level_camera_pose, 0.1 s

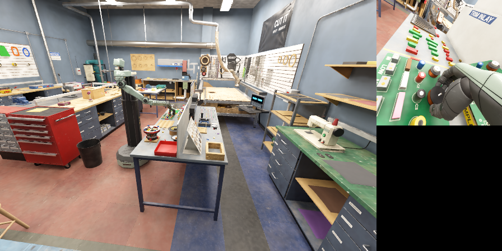R -258 821 2463, -1 100 1, 59 -1 81, 48, tips 19 22 149, 31 89 150, 8 90 150, -14 52 68. Base. Camera 1710, 1 38 93, 100 -3 0
R435705866499600501559499581048t500500500i500500500m500500500r500500500 B500500500

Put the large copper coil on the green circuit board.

R436705866499600501559499581051t500498500i500501500m500502500
